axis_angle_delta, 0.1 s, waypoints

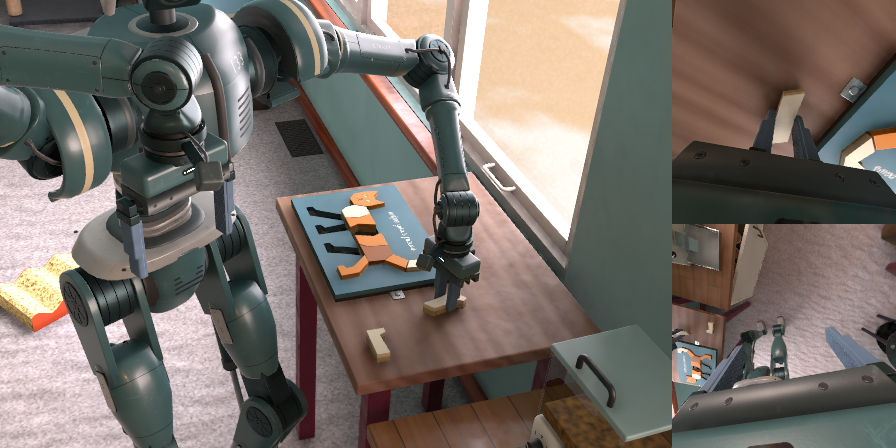R 386 -250 494, 0 0 -100, 0 -100 0, 110. L 335 378 21, -1 -1 -100, -97 22 0, 23. Base. Camera 1052 -715 1070, -56 61 -56, 72 69 3

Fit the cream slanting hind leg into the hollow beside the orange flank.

right position: 0.0 0.0 0.0
left position: 0.0 0.0 1.5; rotation: 0.08 -0.11 -0.99 0.3; gripper: 1.8
base: 0.0 0.0 0.0
